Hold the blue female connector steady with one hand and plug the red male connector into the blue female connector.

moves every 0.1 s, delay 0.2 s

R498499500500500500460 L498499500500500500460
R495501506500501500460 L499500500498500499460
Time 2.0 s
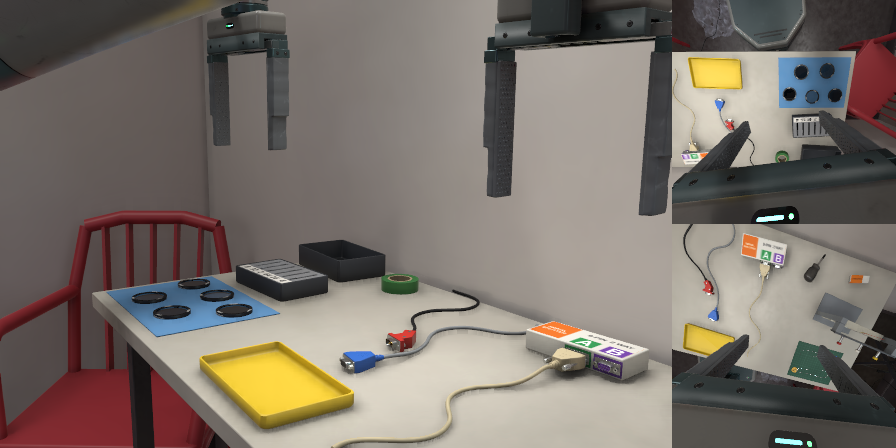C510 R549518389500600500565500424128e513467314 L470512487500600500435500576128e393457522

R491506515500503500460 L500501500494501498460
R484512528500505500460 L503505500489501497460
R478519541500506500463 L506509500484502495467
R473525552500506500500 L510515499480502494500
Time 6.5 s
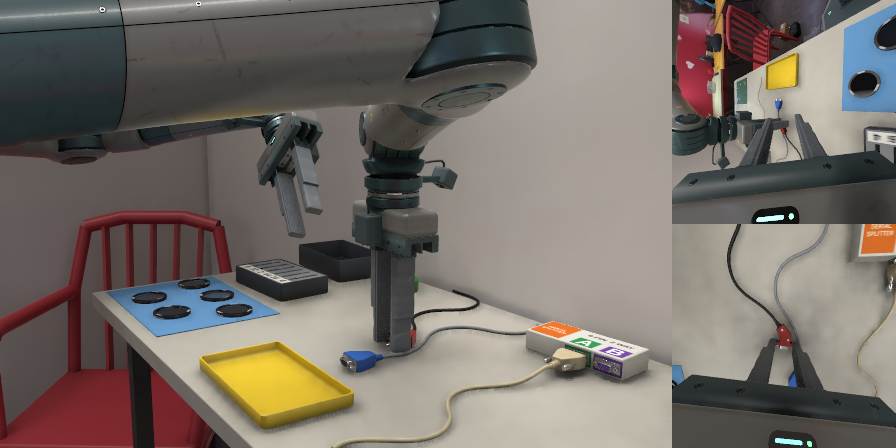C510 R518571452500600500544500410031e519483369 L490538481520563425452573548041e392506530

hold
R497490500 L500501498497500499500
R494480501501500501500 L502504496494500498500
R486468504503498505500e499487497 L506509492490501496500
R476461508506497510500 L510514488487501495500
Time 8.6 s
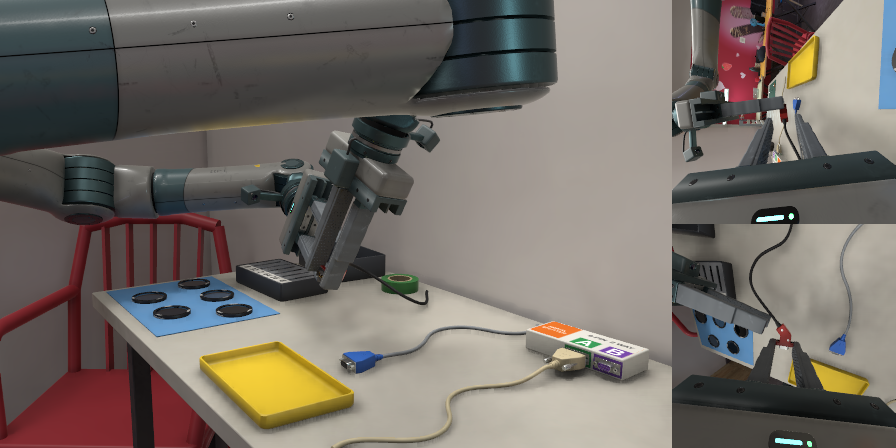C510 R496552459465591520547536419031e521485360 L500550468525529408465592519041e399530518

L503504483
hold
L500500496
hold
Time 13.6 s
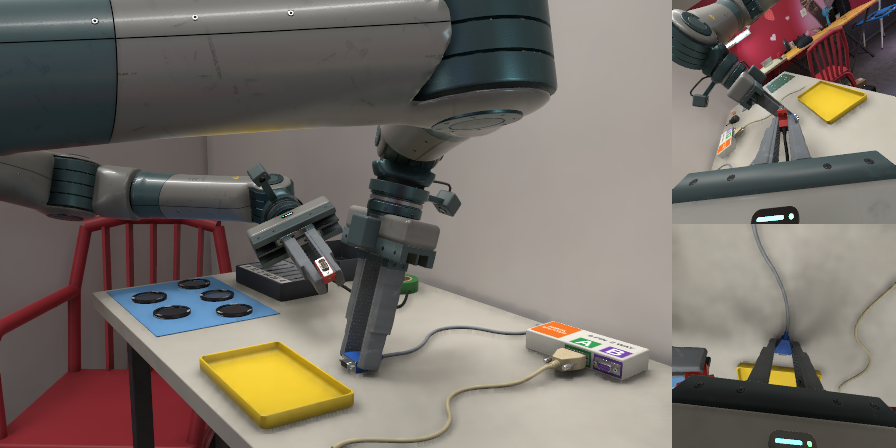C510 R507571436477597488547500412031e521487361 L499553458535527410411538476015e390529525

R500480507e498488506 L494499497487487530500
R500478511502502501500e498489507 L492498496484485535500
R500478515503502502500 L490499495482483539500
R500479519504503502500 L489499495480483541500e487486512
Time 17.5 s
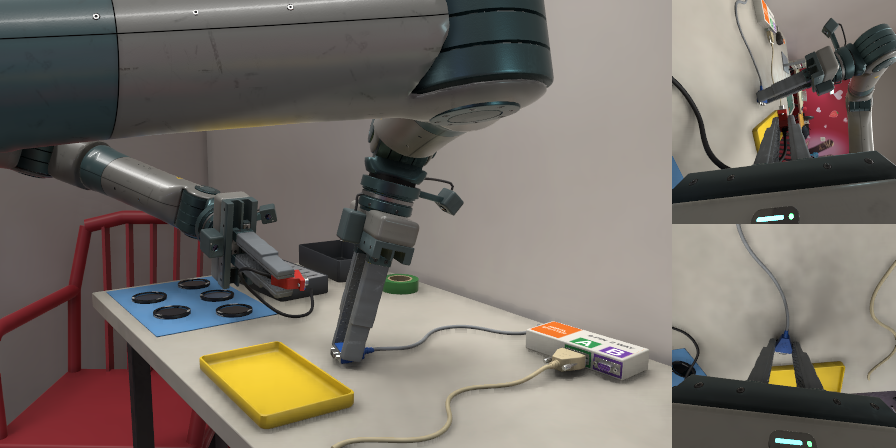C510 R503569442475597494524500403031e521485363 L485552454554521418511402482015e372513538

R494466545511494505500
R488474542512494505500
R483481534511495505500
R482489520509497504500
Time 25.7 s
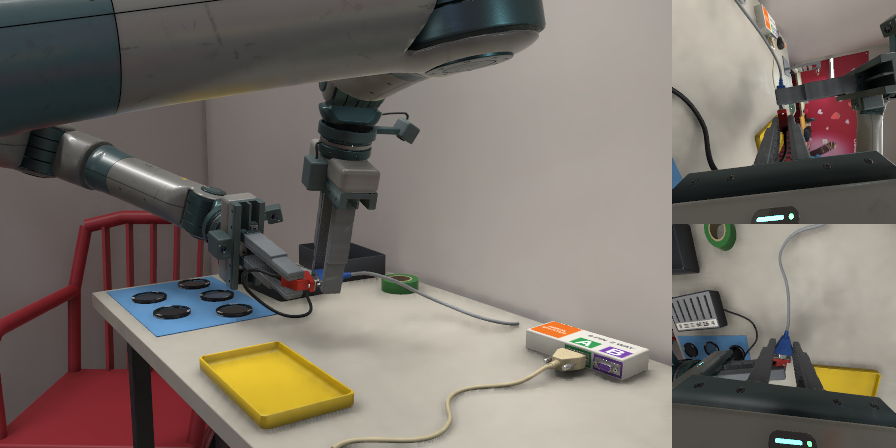C510 R497554462486597520532523408031e519478365 L488553456555521419510402481015e374512538

R498500499497498507500
R498500499497498508500
L501499500
R497499499499499504500 L502499501500499500500
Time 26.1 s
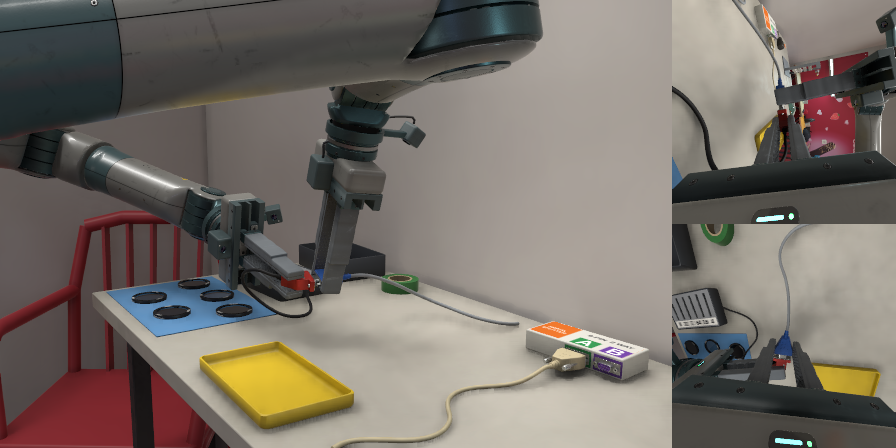C510 R497555462481597518532523408031e519479366 L488553456555521420510402481015e374513538

R496498498 L504499501
R495498498 L505499502501498499500
R494499498499499502500 L506499502
R493499498 L507500503
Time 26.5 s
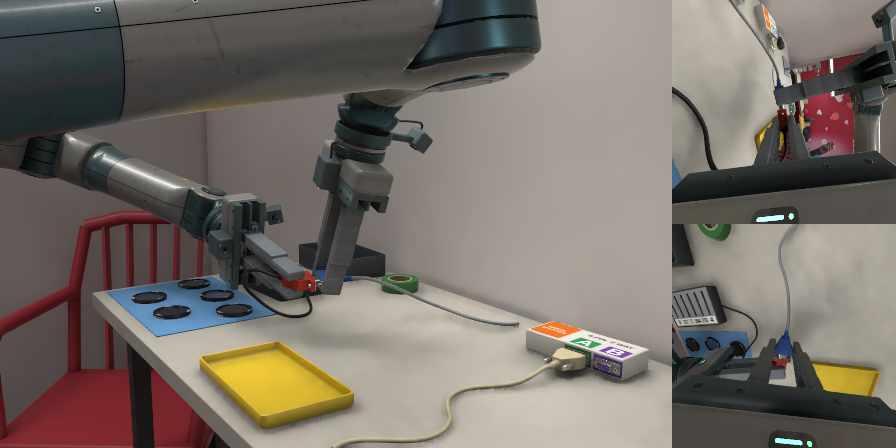C510 R497555462477596516532523408031e520480366 L488553456555521419510402481015e374513537

R492499498499499503500 L508500503500497500500
R491499498 L508499503
hold
R490498498 L507499503
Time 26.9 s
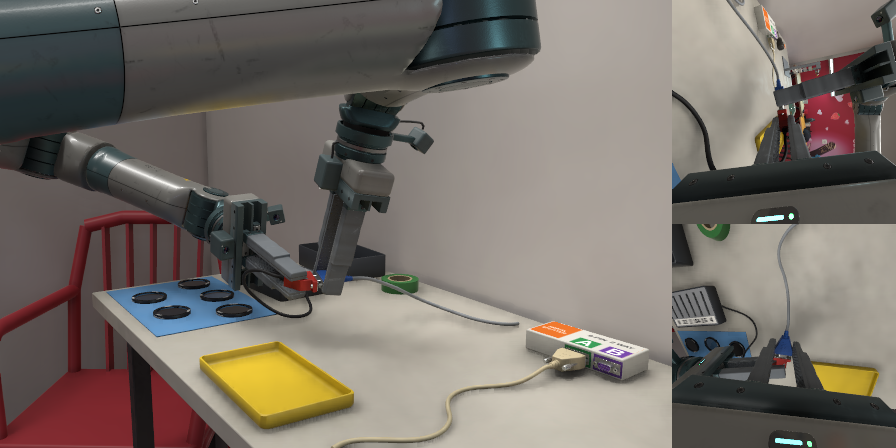C510 R497555462477596516532523408031e520481366 L489553456555521419510402481015e375513537

hold
L507499503
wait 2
L506499503501497499500
hold
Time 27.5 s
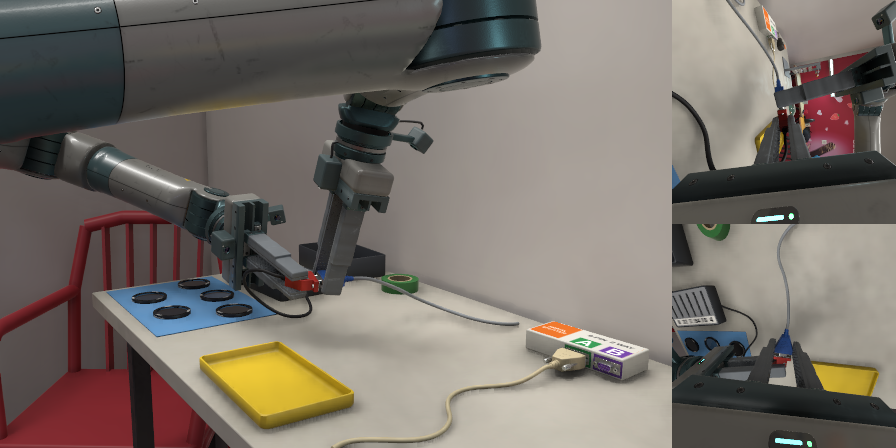C510 R497555461477596516532523408031e520481366 L489553456556521420510402481015e375513537

L506499503
R491499498
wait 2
R493499498 L504499502500498500500
R494499499500499501500 L502499502
R496499500500500500500 L499499501500499500500
R498498500 L497499500500500500500
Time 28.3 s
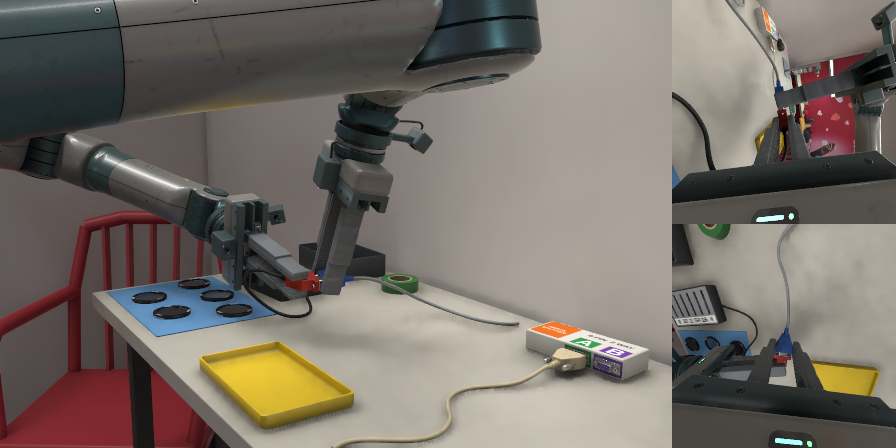C510 R497555461477596516532523408031e520481366 L489553456556521420510402481015e375513537

R499498500 L496498499
L495498498
R501499500
L496499498
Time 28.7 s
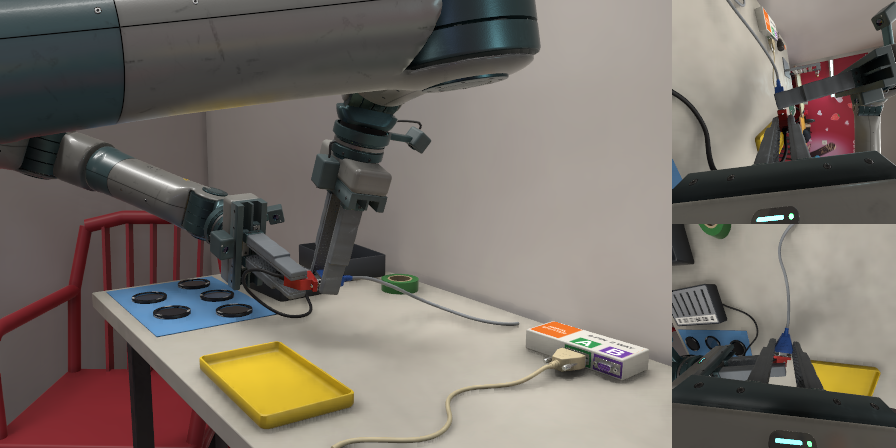C510 R496555462476596516532523408031e520481367 L489553456556521420510402481015e374513537

hold
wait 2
R501499499 L499499499
R500499499 L500499499500500500526
L501499499
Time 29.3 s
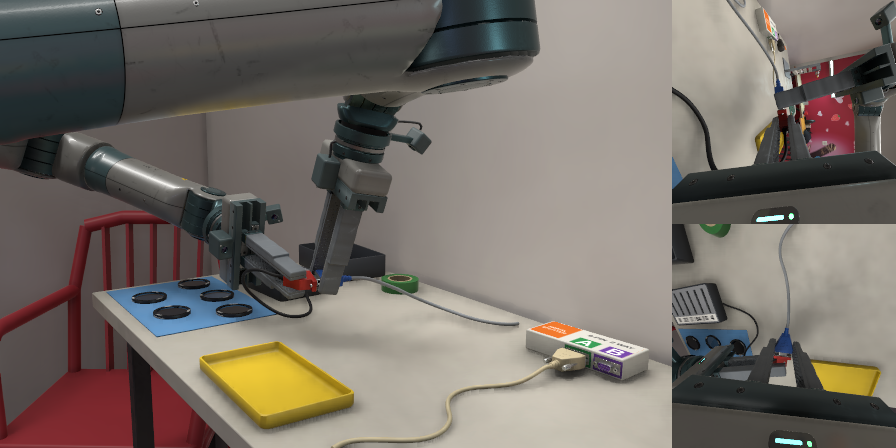C510 R496555462476596516532523408031e519481367 L488553456556521420510402481015e374513537

hold
hold
L499498501
L493496509
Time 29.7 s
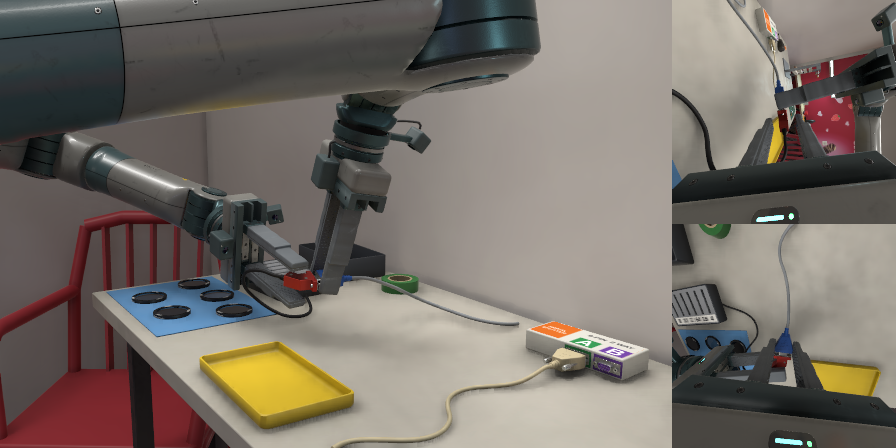C510 R496555462477596516532523408031e519481366 L489553456556521420510402481041e374513537

L486492519
L477485531
R500499499 L471478539
R506504494498500498500e499498503 L469474542e466477512
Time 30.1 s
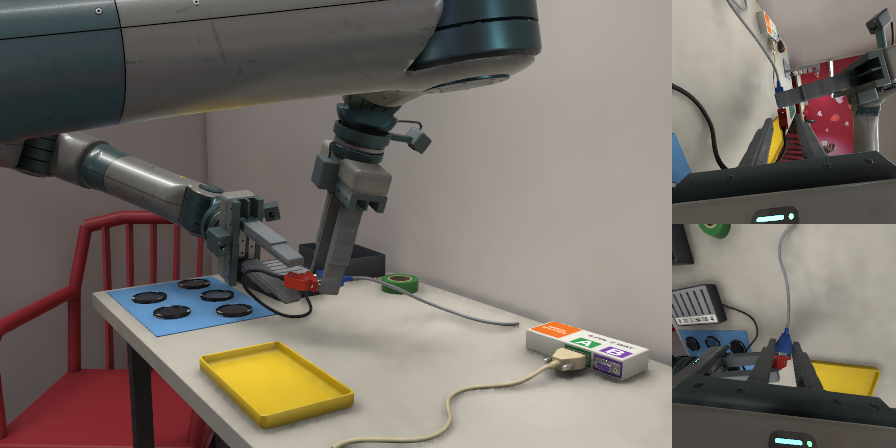C510 R496555462476596516532523408031e520481366 L486552460556521420510402481041e372512538

R515510489495500496500 L470473539e466477511
R526520482491501493500 L476475531
R534527478488501491500 L483481522
R534531478487501491500 L490487513
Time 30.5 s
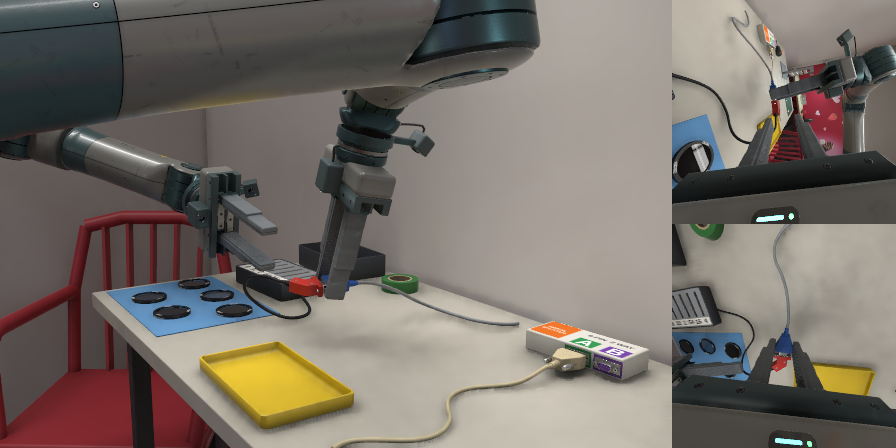C510 R499557460479597513532519407031e519480366 L477544473557521420510402481041e360505543

R530531480489501492500 L495492507
R520526486492501494500
R513520490
R506513495498500497500
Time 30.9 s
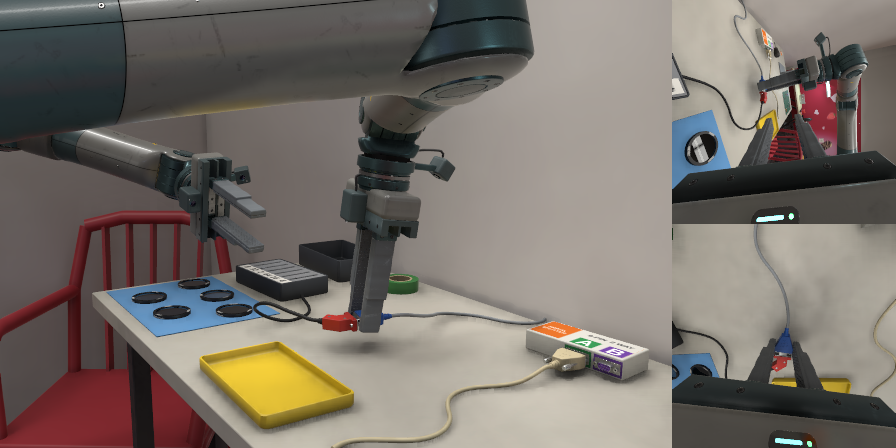C510 R510567453488599500532504405031e519482369 L474540478556521420510402481041e354502544

R503508497 L499499499
hold
R499501499
hold
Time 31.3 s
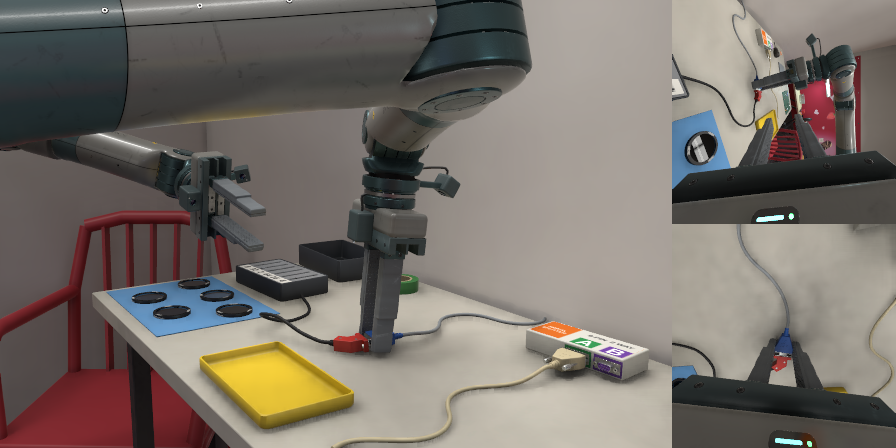C510 R513572451491600497532500405031e519484370 L473540478556521420510402481041e354501544

hold
R499499500500500500523
hold
hold
hold
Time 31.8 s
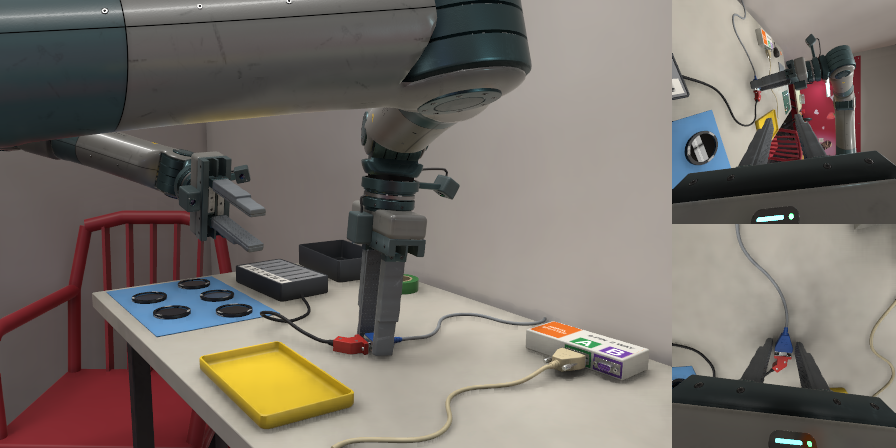C510 R512572451491600497532500405054e519484370 L473540478556521420510402481041e354501544

R500493499
R500483499
R500467499e498483500
R501452499e497475498
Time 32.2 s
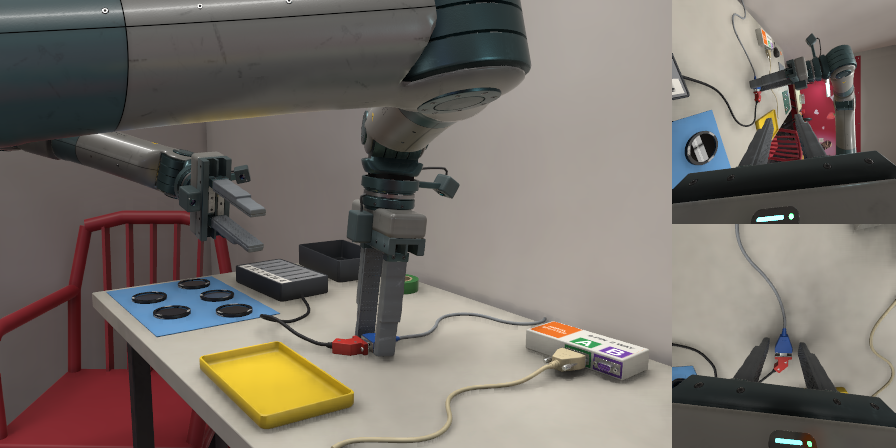C510 R512571452491600497532500405054e519484371 L473540478556521420510402481041e354501544

R501443500e495469500
R502441500
R502448500
R501459500
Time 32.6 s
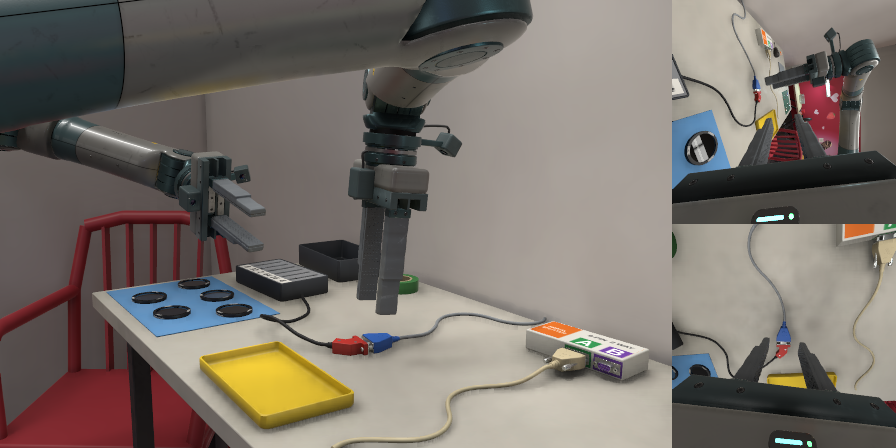C510 R513556452491600497532500405054e518476369 L473540478556521420510402481041e354501544

R500472499
R500484499
R500491499
hold
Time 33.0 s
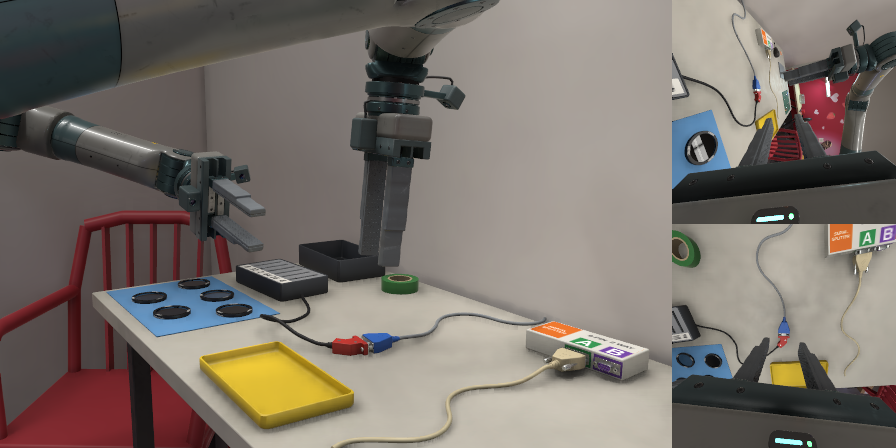C510 R514543452491600497532500405054e517469369 L473540478556521420510402481041e354502544

hold
hold
hold
hold
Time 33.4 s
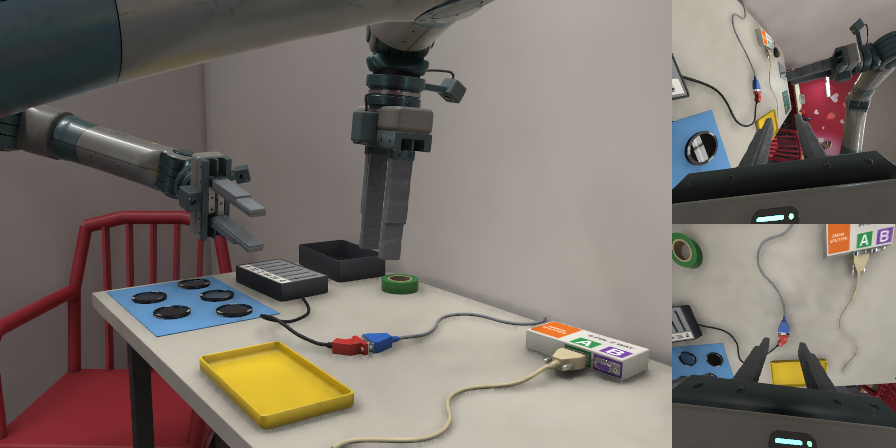C510 R514542452491600497532500405054e517468368 L473540478556521420510402481041e354502544

hold
hold
hold
hold
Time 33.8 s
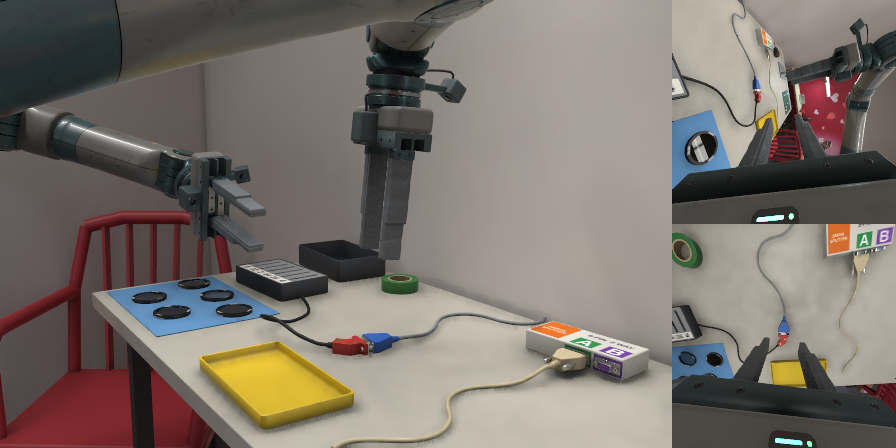C510 R514542452491600497532500405054e517468368 L473540478556521420510402481041e354502544

hold
hold
hold
hold
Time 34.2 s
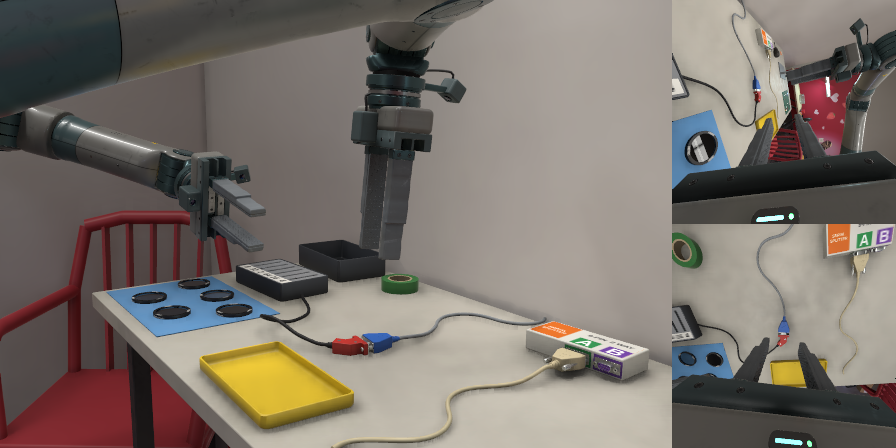C510 R514542452491600497532500405054e517468368 L473540478556521420510402481041e354502544

done
